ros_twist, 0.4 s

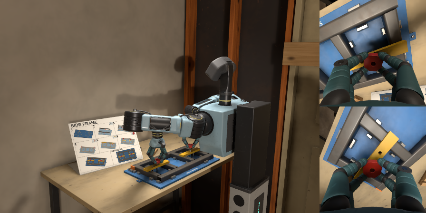R 358 -124 947, -1 1 -100, 80 61 0, 20, tips 19 -19 129, 19 18 130, -19 17 130, -19 -19 130. L 359 179 932, 0 0 -100, 38 92 0, 20, tips 19 19 130, 19 -17 130, -19 -17 130, -19 19 130. Base. Camera -682 1265 1531, 67 -71 -19, -73 -69 1

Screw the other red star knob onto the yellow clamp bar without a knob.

right_twist: {linear: {x: 0.000, y: -0.002, z: -0.027}, angular: {x: 0.00, y: 0.00, z: 0.00}}
right_gripper: {position: 0.005}
right_thumb: {thumb_x: 0.000, thumb_y: 0.000, thumb_z: 0.000}
right_index: {index_x: 0.003, index_y: 0.000, index_z: -0.001}
right_middle: {middle_x: 0.003, middle_y: 0.000, middle_z: 0.000}
right_ring: {ring_x: 0.003, ring_y: 0.000, ring_z: -0.001}
left_twist: {linear: {x: 0.000, y: 0.000, z: 0.000}, angular: {x: 0.00, y: 0.00, z: 0.00}}
left_gripper: {position: 0.005}
left_thumb: {thumb_x: 0.000, thumb_y: 0.000, thumb_z: 0.000}
left_index: {index_x: 0.000, index_y: 0.000, index_z: 0.000}
left_middle: {middle_x: 0.000, middle_y: 0.000, middle_z: 0.000}
left_ring: {ring_x: 0.000, ring_y: 0.000, ring_z: 0.000}
cmd_vel: {linear: {x: 0.000, y: 0.000}, angular: {z: 0.000}}
